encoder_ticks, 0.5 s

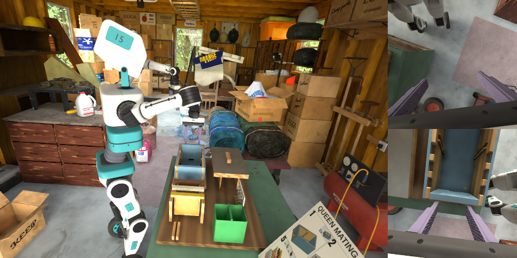R joints -59 142 57 111 109 -74 1, 415 -187 141, -3 -5 -100, -88 47 0, 70. L joints 139 37 -126 100 -54 82 -131, 439 199 267, 0 0 -100, 0 100 0, 128. Torso joints 394. Base. Camera -101 -1201 689, 42 83 -37, 90 -44 5
1379,3663,2701,3311,3290,1203,2054,70,3626,2464,611,3189,1439,2982,553,128,394,0,0,2048

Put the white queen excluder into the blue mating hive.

1480,3509,2670,3296,3314,1103,1896,51,3626,2464,611,3190,1438,2981,553,128,394,0,0,2048
